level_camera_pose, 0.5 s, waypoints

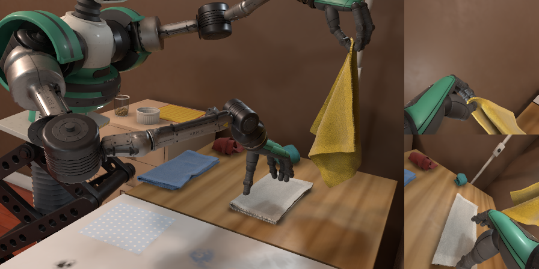R 171 423 904, 6 100 5, 73 -8 68, 96, tips 15 -10 124, 21 102 125, 4 103 125, -13 103 122, -28 101 104. L 327 95 903, 30 91 -28, -65 41 64, 0, tips 15 -42 123, 20 -58 125, 4 -54 123, -13 -53 122, -28 -55 109. Base. Camera 670, 2 33 94, 100 -7 0
R543606476506600505573492568096t500500500i500500500m500500500r500500500l500500500 L582524476530591472435541564000t500500500i500500500m500500500r500500500l500500500 B500500500

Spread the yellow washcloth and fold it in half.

R550612491501600500557500582096t500499500i500502499l500501500 Lt502484493i500511496m500502499r500499500l500499500 B501500500
